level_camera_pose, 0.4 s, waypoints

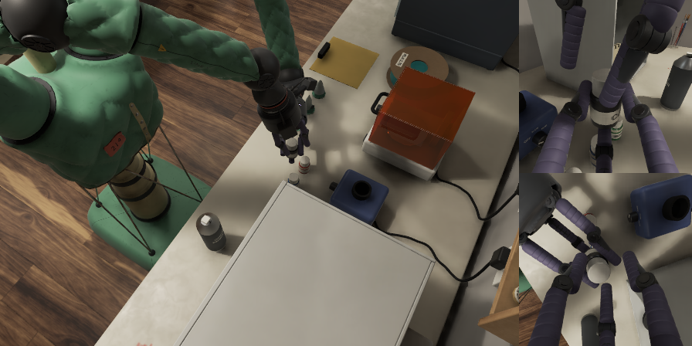R 43 766 495, 29 96 -4, 93 -29 -22, 45. L 38 807 489, -1 0 -100, -87 -50 1, 34. Camera 1715, -4 88 48, 100 5 0
R511691374529596496593471478045 L509702372499500400413450501034

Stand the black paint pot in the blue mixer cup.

R511691374555583499583445498045 L510702372499501400413450501030
